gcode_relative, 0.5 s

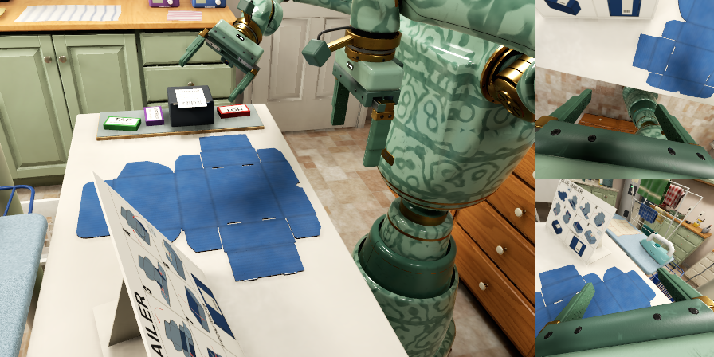R 575 -45 264, 66 62 -42, 74 -47 47, 110. L 413 290 302, 0 0 -100, 0 -100 0, 110. Base. Camera 691 795 606, -24 -79 -57, -97 25 6

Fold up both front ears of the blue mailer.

T1 G91 G1 X-64.2 Y-64.4 Z-111.3 A-10.8 B40.3 C-37.9 S110.0
